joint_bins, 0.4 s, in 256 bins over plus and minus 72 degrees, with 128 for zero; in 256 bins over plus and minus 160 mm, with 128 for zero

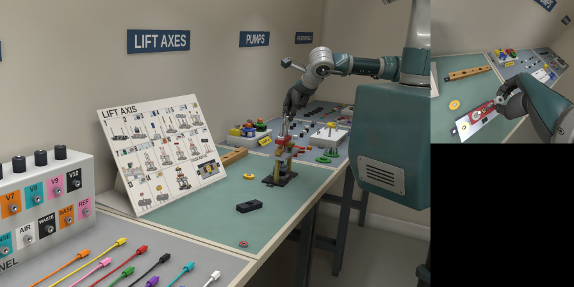R joints 107 55 -98 111 -115 80 -90, 578 -189 214, 9 16 -98, 88 -48 0, 14, tips 14 32 125, 24 61 126, 6 61 125, -10 43 56, -22 42 51. Torso joints 690. Base. Camera -417 836 504, 78 -57 -27, -58 -81 5

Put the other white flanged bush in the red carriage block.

122 129 125 130 121 124 132 0 128 128 128 128 128 128 128 128 128 128 128 128 128 128 128 128 128 128 128
